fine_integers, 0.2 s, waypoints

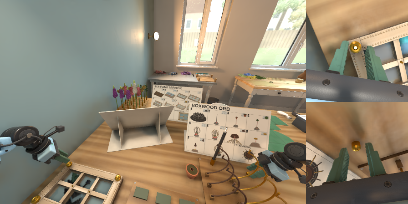R 368 -571 18, 28 32 -91, -74 68 1, 30. L 635 302 84, 18 -28 -94, -85 -52 0, 30. Base. Head -15 28. Camera 205 -24 565, 85 -23 -47, -26 -97 0
36822,-57075,1786,-10981,25040,2531,2976,63501,30171,8434,25677,-14405,4422,2977,0,0,0,-2649,4844

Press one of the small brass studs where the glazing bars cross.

37147,-56748,902,-10976,25042,2513,2976,63485,30186,8436,25675,-14404,4426,2977,15,-1,-4,-2642,4843
